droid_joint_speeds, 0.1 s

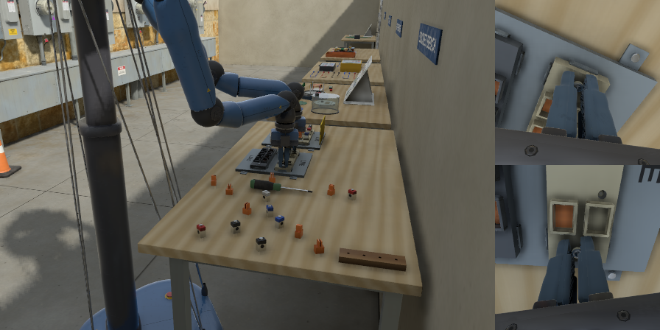R joints -19 11 83 0 -94 129, 483 -78 37, 0 0 -100, 94 -35 -1, 9. L joints -15 31 53 0 -84 -96, 590 75 37, 0 0 -100, 93 -36 0, 9. Torso joints 818. Base. Camera -138 -1402 564, 32 88 -34, 94 -34 0

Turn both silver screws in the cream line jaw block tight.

[0.00, 0.00, 0.00, 0.00, 0.00, 0.00, 0.74, 0.00, -0.01, 0.01, 0.00, 0.00, 0.00, 0.74, 0.000, 0.000, 0.000, 0.00]
